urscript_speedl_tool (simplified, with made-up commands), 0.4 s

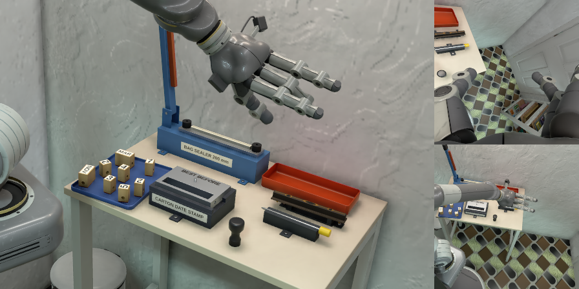R 162 491 1086, 73 68 1, 46 -49 -74, 111, tips 0 -72 176, 30 125 157, 0 62 178, -30 125 157. Base. Camera 903, 3 46 89, 100 -7 0

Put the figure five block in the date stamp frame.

speedl(in_tool([0.015, -0.127, 0.023, 0.00, -0.18, -1.19]), a=5)
rq_move(116)
set_thumb([0.000, 0.024, 0.000])
set_index([0.000, 0.000, 0.000])
set_middle([0.000, -0.028, 0.000])
set_ring([0.000, 0.000, 0.000])
set_base([0.000, 0.000, 0.000])
